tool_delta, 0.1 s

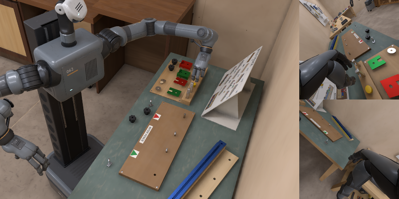R -386 997 660, 0 100 0, 95 0 -30, 96, tips 17 -13 122, 29 106 123, 6 107 125, -18 107 121. L 313 1057 1269, 0 100 -1, 32 1 95, 30, tips 17 -25 123, 26 -71 124, 6 -72 124, -13 -40 66. Camera 1179, 4 70 71, 100 -6 0

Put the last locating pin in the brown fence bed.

R500500500500500500500t500500500i500500500m500500500r500500500 L500552501499501486482t501483496i499511498m500510498r500500500
